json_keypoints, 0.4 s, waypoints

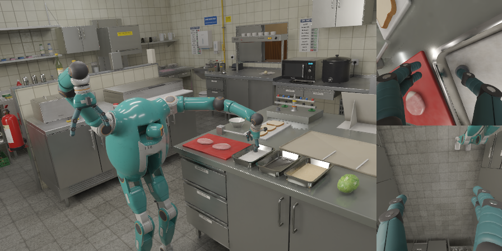R 385 -456 442, 0 0 -100, 0 100 0, 126, tips 0 -75 146, 12 74 147, -12 74 147. L 473 534 55, -38 32 -87, 77 -41 -48, 69, tips 0 44 145, 12 -43 146, -12 -43 147. Base. Camera 1518 -891 792, -72 62 -32, 67 74 -9
{"right": {"points": [385.7, -455.8, 562.1, 385.3, -529.0, 442.2, 385.4, -382.9, 442.0], "thumb": [0.0, -74.9, 145.6], "index": [11.5, 73.7, 146.7], "middle": [-11.5, 73.7, 146.7]}, "left": {"points": [518.6, 496.2, 159.2, 508.1, 516.2, 33.1, 438.8, 552.6, 76.4], "thumb": [0.0, 43.5, 145.2], "index": [11.5, -43.1, 146.5], "middle": [-11.5, -42.8, 146.8]}, "base": [0.0, 0.0, 0.000]}

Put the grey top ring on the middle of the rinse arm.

{"right": {"points": [386.1, -455.9, 562.1, 385.7, -529.1, 442.2, 385.8, -383.0, 442.0]}, "left": {"points": [535.4, 475.3, 158.1, 526.1, 494.5, 31.0, 453.5, 532.9, 76.9], "thumb": [0.0, 48.1, 145.2], "index": [11.5, -43.2, 146.4], "middle": [-11.5, -42.9, 146.8]}, "base": [-0.2, 0.0, 0.000]}
